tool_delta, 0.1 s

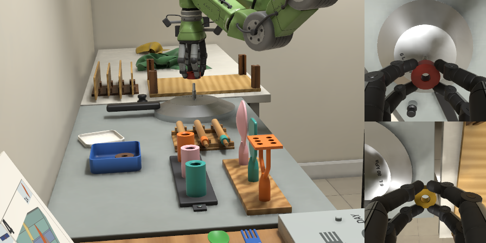R 23 306 1876, 0 100 0, -8 0 100, 3, tips 19 -9 146, 18 10 145, -18 10 146, -18 -10 145. L 20 315 1725, 0 100 0, -33 0 -94, 22, tips 19 20 146, 18 -18 146, -18 -18 146, -18 19 146. Base. Camera 1236, -1 26 97, 100 4 0

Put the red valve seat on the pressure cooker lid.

R500500500500500500497t498508496i504489495m504489495r504510496 L501501512500500500485t500491497i501513495m501512496r501486495 B500500500
